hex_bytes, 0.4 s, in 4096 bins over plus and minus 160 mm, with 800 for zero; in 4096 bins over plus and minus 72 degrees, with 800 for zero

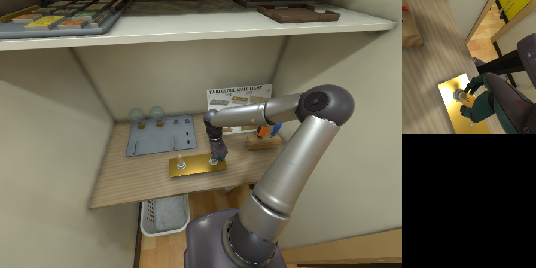R 74 649 442, -27 91 32, 61 41 -67, 32, tips 16 23 124, 24 68 125, 7 70 125, -10 42 56, -22 42 51. Base. Camera 1613, 0 75 66, 100 0 0

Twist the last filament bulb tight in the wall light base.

80B7FB80580366E49E9A37FE7E480280082C800800825801800800800800800800800800800
